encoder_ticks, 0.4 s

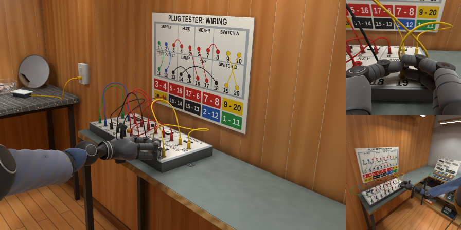R joints 17 33 -71 94 50 -18 125, 773 -99 70, 98 17 -13, 17 -99 -3, 0, tips 0 -13 159, 15 4 160, -15 12 160. Torso joints 929. Base. Camera 244 -1148 546, 47 83 -30, 87 -49 1
2245,2421,1239,3119,2614,1849,3471,0,0,-13,159,15,4,160,-15,12,160,929,0,0,2048

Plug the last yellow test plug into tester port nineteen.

2244,2421,1238,3119,2614,1849,3470,15,0,-19,159,15,18,160,-15,18,160,929,0,0,2048
